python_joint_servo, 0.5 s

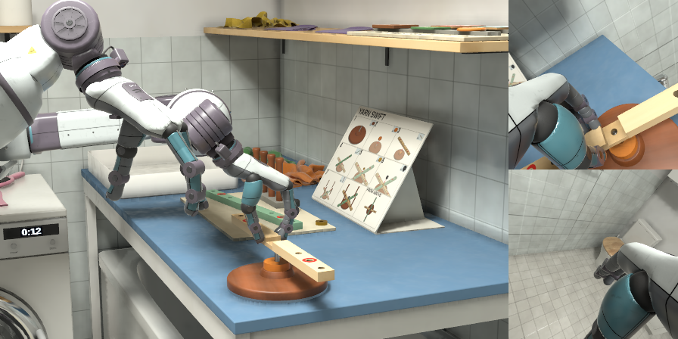R joints 133 84 -64 104 72 -96 43, 640 -609 290, 0 0 -100, 87 -49 0, 119, tips 21 -14 152, 30 130 154, 6 130 155. L joints 130 13 -86 93 55 -99 98, 806 -128 105, 5 -3 -100, -93 -37 -3, 26, tips 22 -34 153, 31 -80 155, 6 -81 154. Torso joints 289. Camera 795 -1773 547, -1 98 -19, 100 1 -1
right.servo_j([2.326, 1.474, -1.116, 1.822, 1.251, -1.680, 0.744])
right.gripper.move(0.119)
right.move_thumb(0.021, -0.014, 0.152)
right.move_index(0.030, 0.130, 0.154)
right.move_middle(0.006, 0.130, 0.155)
left.servo_j([2.269, 0.221, -1.504, 1.617, 0.966, -1.734, 1.713])
left.gripper.move(0.026)
left.move_thumb(0.022, -0.034, 0.153)
left.move_index(0.031, -0.080, 0.155)
left.move_middle(0.006, -0.081, 0.154)
torso.move(0.289)

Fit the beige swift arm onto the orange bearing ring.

left.servo_j([2.252, 0.222, -1.510, 1.623, 0.950, -1.727, 1.723])
left.gripper.move(0.011)
left.move_thumb(0.027, -0.068, 0.141)
left.move_index(0.029, -0.054, 0.145)
left.move_middle(0.006, -0.071, 0.150)
